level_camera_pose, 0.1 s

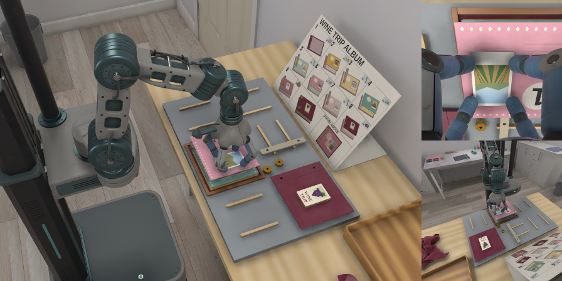R 50 1018 852, 0 100 0, 41 0 91, 64, tips 0 -41 157, 42 0 157, 0 42 157, -41 0 157. Base. Camera 1111, 0 74 67, 100 0 0
R512754463500600500541500591064t500500500i500500500m500500500r500500500 B500500500

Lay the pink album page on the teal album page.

R512755463500600500541500591049t500528489i458500480m500458480r542500479
